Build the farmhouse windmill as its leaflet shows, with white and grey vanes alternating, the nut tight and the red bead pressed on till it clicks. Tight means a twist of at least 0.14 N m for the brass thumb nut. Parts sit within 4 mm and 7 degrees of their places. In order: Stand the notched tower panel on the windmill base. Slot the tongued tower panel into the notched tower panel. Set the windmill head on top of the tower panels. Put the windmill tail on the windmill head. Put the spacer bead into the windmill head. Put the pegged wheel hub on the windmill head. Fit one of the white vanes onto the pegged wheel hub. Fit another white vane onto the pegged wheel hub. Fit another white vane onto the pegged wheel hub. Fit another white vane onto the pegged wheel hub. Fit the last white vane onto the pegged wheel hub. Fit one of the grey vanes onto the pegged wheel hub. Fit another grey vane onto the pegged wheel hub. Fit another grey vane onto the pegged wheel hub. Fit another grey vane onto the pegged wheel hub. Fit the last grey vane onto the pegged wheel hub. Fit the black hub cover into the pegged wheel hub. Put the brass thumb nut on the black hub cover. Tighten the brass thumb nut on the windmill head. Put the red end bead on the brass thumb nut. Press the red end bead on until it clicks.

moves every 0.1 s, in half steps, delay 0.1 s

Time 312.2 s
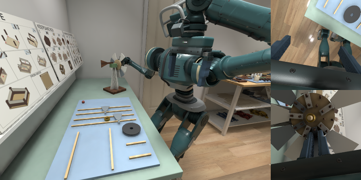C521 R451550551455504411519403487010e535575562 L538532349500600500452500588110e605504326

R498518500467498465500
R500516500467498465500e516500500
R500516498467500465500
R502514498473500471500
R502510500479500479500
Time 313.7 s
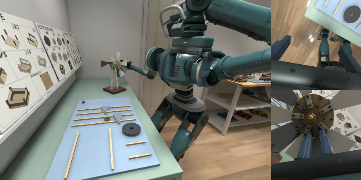C521 R453555553454489412478405522022e539576562 L538532349500600500452500588110e605505327

R558544490495488480500
R571572456491478466500e560506484
R578582432491472462500e564504482
R580578424491470462500
R580572416491468460500
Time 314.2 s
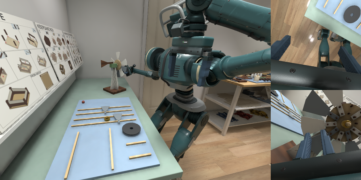C521 R468568547465494407456413522022e551577559 L538532349500600500452500588110e605504327

R580566410491466460500
R575556404491466464500
R575548398491464464500
R571540392493460466500e526492493
R567532390495458468500
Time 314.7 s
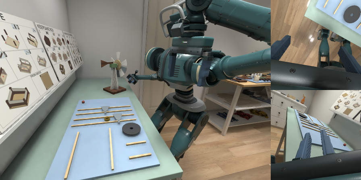C521 R492585520495492400422438509022e564578553 L538532349500600500452500588110e605504327

R565524386499458470500
R563518384501458472500
R559510382503456476500
R555504382507454478500
R553500381512454482500
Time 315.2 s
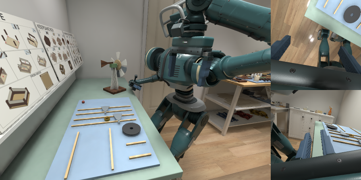C521 R509590490531489406412460475022e564578553 L538532349500600500452500588110e605504326

R551496381518454484500
R547492381524454489500
R543490383530456493500e388544485
R535492389536460499500e375548465
R527496395542464505500e370554437
